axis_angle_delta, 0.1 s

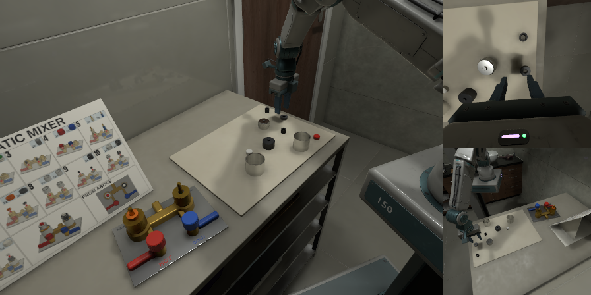R 88 -601 68, 1 0 -100, -91 -42 -1, 43. Base. Camera 542 142 571, -21 -76 -62, -94 32 -8

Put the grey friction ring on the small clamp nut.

position: -1.8 -1.0 -1.7; rotation: -0.96 0.12 -0.26 0.5
